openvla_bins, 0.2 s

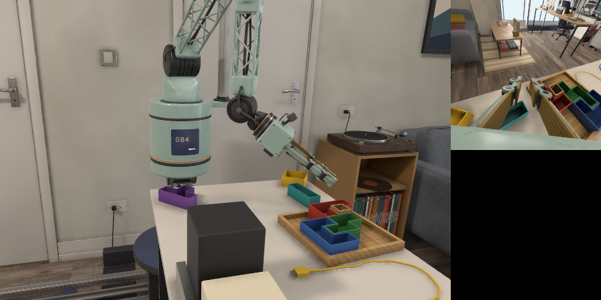R 315 83 1048, 77 63 -2, -22 25 -94, 24. Camera 455, 3 -96 -26

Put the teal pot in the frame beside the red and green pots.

123 126 136 127 157 136 35
